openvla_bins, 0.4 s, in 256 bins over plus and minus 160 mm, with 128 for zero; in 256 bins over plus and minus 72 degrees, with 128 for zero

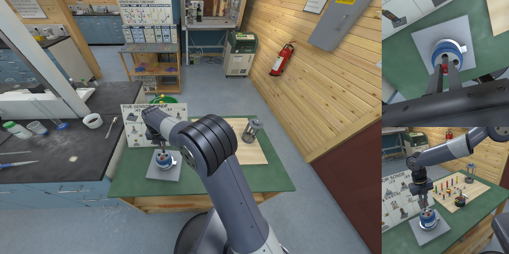R -157 99 691, 1 66 75, 99 7 -8, 13. Base. Head 33 49. Camera 774, 0 -66 -75

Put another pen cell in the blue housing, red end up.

127 133 134 128 128 128 0 128 128 128 128 128
